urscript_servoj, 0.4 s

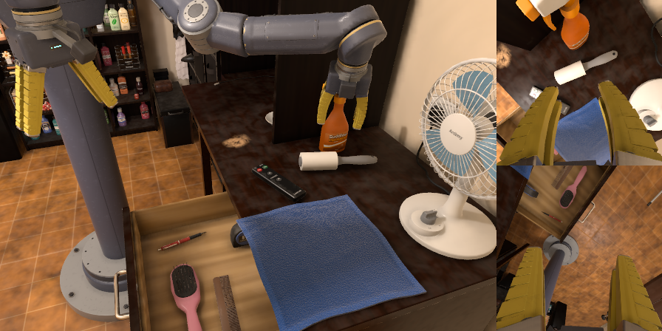R joints 90 37 -90 111 125 -109 102, 538 -155 449, 0 0 -100, 13 -99 0, 110. L joints 66 -8 53 49 72 123 49, 721 403 318, -17 21 -96, 83 55 -3, 67. Camera 1148 -298 740, -60 55 -58, 67 74 0
servoj([1.5678, 0.6423, -1.5745, 1.9417, 2.1784, -1.9042, 1.7857]) # right
rq_move(0) # right
servoj([1.1510, -0.1390, 0.9187, 0.8496, 1.2588, 2.1398, 0.8510]) # left
rq_move(101) # left

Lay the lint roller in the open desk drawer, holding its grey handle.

servoj([1.1465, -0.1086, 0.9097, 0.7647, 1.2942, 2.0300, 0.6749]) # left
rq_move(103) # left
